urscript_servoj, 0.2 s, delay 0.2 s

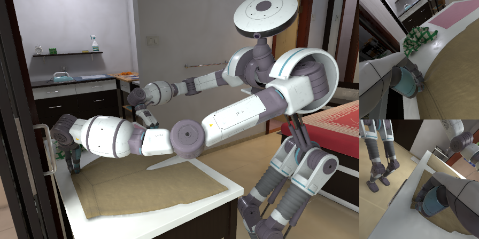R joints 73 65 -51 105 110 -83 -77, 579 -315 880, -1 1 -100, -32 95 1, 0, tips 22 52 151, 29 70 153, 6 67 152. L joints 94 2 -43 41 68 -72 -49, 947 -76 881, 0 0 -100, -32 95 0, 0, tips 25 -50 151, 33 -71 154, 6 -70 154. Torso joints 436. Base. Camera 734 967 1394, -23 -93 -30, -97 25 -3
servoj([1.2815, 1.1346, -0.8958, 1.8259, 1.9135, -1.4480, -1.3447]) # right
rq_move(255) # right
set_thumb([0.022, 0.052, 0.151]) # right
set_index([0.029, 0.070, 0.153]) # right
set_middle([0.006, 0.067, 0.152]) # right
servoj([1.6392, 0.0407, -0.7569, 0.7188, 1.1791, -1.2600, -0.8479]) # left
rq_move(255) # left
set_thumb([0.025, -0.050, 0.151]) # left
set_index([0.033, -0.071, 0.154]) # left
set_middle([0.006, -0.070, 0.154]) # left
set_torso([0.436])
set_base([0.000, 0.000, 0.0000])

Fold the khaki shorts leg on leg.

servoj([1.2965, 1.1365, -0.8880, 1.8423, 1.9123, -1.4607, -1.3203]) # right
set_thumb([0.026, 0.079, 0.139]) # right
set_index([0.029, 0.051, 0.145]) # right
set_middle([0.007, 0.062, 0.149]) # right
servoj([1.6363, 0.0513, -0.7650, 0.7529, 1.1647, -1.2664, -0.8315]) # left
set_thumb([0.026, -0.078, 0.139]) # left
set_index([0.029, -0.048, 0.144]) # left
set_middle([0.007, -0.060, 0.150]) # left
set_base([0.000, 0.000, -0.0002])
